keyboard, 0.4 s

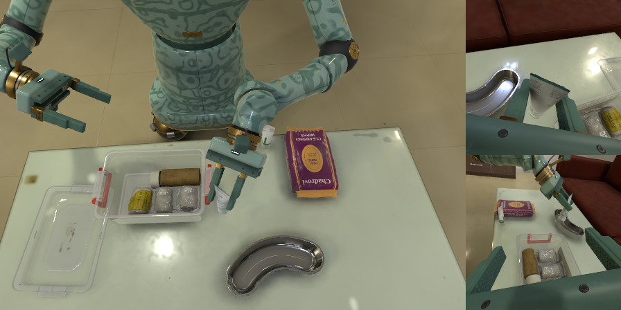R -301 488 389, 91 35 -22, -8 -38 -92, 110. L -32 580 225, -34 58 -74, -91 1 42, 34. Camera 798, -1 87 50, 100 1 0

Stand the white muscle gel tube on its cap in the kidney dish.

L> d52 f28 s65 q9 x6
